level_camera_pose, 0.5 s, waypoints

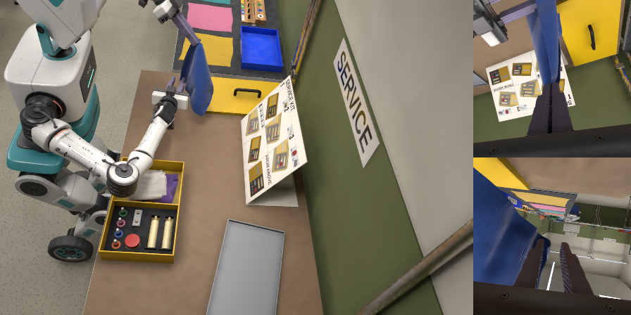R -106 978 1175, 10 18 98, -99 0 10, 27. L -48 772 1153, 65 74 -16, 24 0 97, 2. Base. Camera 1131, 10 77 63, 99 -13 0
R474745544510518598401500510027 L488693538565574484524500597002 B500500500

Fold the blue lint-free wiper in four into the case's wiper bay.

R474744544510518598401500510000 L488693538565574484524500597000
